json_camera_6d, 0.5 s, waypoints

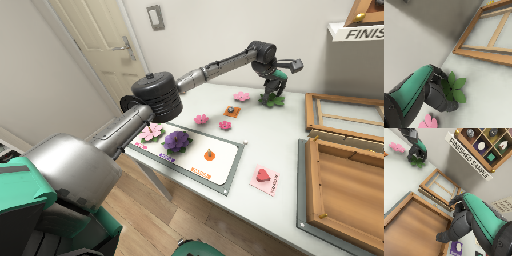R 392 23 174, 15 71 69, 50 -65 57, 57, tips 15 -2 124, 15 96 125, 6 43 74, -10 40 66, -22 39 59. L 330 -124 530, 15 72 68, -86 44 -27, 44, tips 15 -7 125, 15 -87 126, 6 -44 69, -10 -41 61, -21 -39 56. Base. Head 31 30. Camera 1163, -15 -71 -69
{"right": {"position": [0.392, 0.023, 0.174], "rotation": [-0.853, -0.259, 0.453, 0.501, -0.652, 0.570], "gripper": 0.057, "thumb": [0.015, -0.002, 0.124], "index": [0.015, 0.096, 0.125], "middle": [0.006, 0.043, 0.074], "ring": [-0.010, 0.040, 0.066], "little": [-0.022, 0.039, 0.059]}, "left": {"position": [0.330, -0.124, 0.530], "rotation": [0.488, 0.543, -0.683, -0.859, 0.437, -0.267], "gripper": 0.044, "thumb": [0.015, -0.007, 0.125], "index": [0.015, -0.087, 0.126], "middle": [0.006, -0.044, 0.069], "ring": [-0.010, -0.041, 0.061], "little": [-0.021, -0.039, 0.056]}, "base": [0.000, 0.000, 0.000], "head": [0.544, 0.518]}

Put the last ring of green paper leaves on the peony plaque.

{"right": {"position": [0.392, 0.022, 0.174], "rotation": [-0.853, -0.259, 0.453, 0.501, -0.652, 0.569], "gripper": 0.057, "thumb": [0.015, -0.003, 0.124], "index": [0.015, 0.096, 0.125], "middle": [0.006, 0.043, 0.074], "ring": [-0.010, 0.040, 0.066], "little": [-0.021, 0.039, 0.058]}, "left": {"position": [0.259, -0.095, 0.466], "rotation": [0.225, 0.646, -0.729, -0.962, 0.264, -0.062], "gripper": 0.042, "thumb": [0.016, -0.008, 0.125], "index": [0.015, -0.086, 0.126], "middle": [0.006, -0.044, 0.068], "ring": [-0.010, -0.041, 0.061], "little": [-0.021, -0.040, 0.055]}, "base": [0.000, 0.000, 0.000], "head": [0.544, 0.519]}
